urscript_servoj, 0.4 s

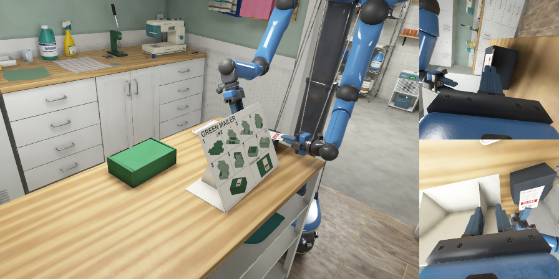R joints -6 27 80 26 -102 -82, 589 -66 184, -1 44 -90, -100 -7 -2, 30. L joints 15 12 51 71 -105 -28, 422 94 84, -13 -98 -16, -3 17 -99, 0. Torso joints 818. Base. Camera 1590 617 711, -67 -57 -48, -67 73 8
servoj([-0.1027, 0.4639, 1.3888, 0.4624, -1.7844, -1.4243]) # right
rq_move(174) # right
servoj([0.2560, 0.2171, 0.8936, 1.2402, -1.8387, -0.4826]) # left
rq_move(254) # left
set_torso([0.818])
set_base([0.000, 0.000, 0.0000])

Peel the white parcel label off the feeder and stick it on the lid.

servoj([-0.1008, 0.4633, 1.3839, 0.4621, -1.7771, -1.4372]) # right
servoj([0.3114, 0.1053, 1.2516, 1.2379, -1.9145, -0.2571]) # left
rq_move(255) # left
set_base([0.000, 0.000, 0.0003])
